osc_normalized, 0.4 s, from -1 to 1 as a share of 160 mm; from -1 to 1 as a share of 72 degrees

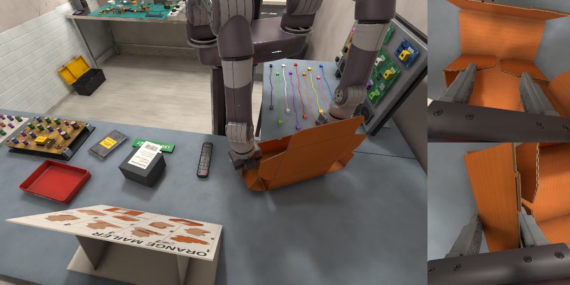R 476 -132 61, -2 24 -97, -9 97 24, 56. L 449 161 86, 0 1 -100, 100 -1 0, 69. Base. Camera 837 -334 659, -65 14 -75, 23 97 -2

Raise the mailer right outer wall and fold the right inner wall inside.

[-0.053, -0.071, -0.043, -0.061, -0.005, -0.029, -0.17, 0.000, 0.000, 0.000, 0.000, 0.000, 0.000, -0.48, 0.000, 0.000, 0.000]
